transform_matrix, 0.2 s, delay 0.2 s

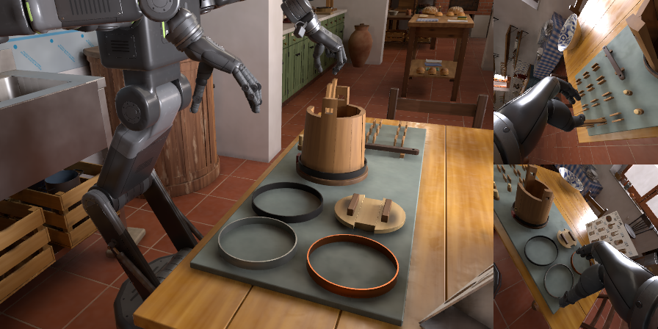R 370 -317 1092, 0 1 -100, 87 49 0, 96, tips 15 -12 123, 21 106 124, 4 106 125, -13 107 122, -28 104 102. L 428 300 1052, -10 35 -93, -98 -21 2, 30, tips 15 -24 124, 23 -69 126, 6 -69 125, -10 -41 66, -22 -39 60. Base. Camera 729 -1010 1315, -38 83 -41, 91 40 -2
right matrix: -0.489 0.873 -0.002 0.370 0.872 0.489 0.006 -0.317 0.006 0.001 -1.000 1.092; gripper: 0.096; thumb: 0.015 -0.012 0.123; index: 0.021 0.106 0.124; middle: 0.004 0.106 0.125; ring: -0.013 0.107 0.122; little: -0.028 0.104 0.102
left matrix: 0.193 -0.976 -0.096 0.428 -0.913 -0.215 0.346 0.300 -0.359 0.021 -0.933 1.052; gripper: 0.030; thumb: 0.015 -0.024 0.124; index: 0.023 -0.069 0.126; middle: 0.006 -0.069 0.125; ring: -0.010 -0.041 0.066; little: -0.022 -0.039 0.060
base: 0.000 0.000 0.000

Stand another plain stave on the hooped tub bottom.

right matrix: -0.489 0.872 -0.001 0.369 0.872 0.489 0.004 -0.316 0.004 0.002 -1.000 1.093
left matrix: 0.067 -0.994 -0.084 0.419 -0.850 -0.101 0.517 0.404 -0.523 0.036 -0.852 1.044; ring: -0.010 -0.041 0.065; little: -0.021 -0.039 0.059
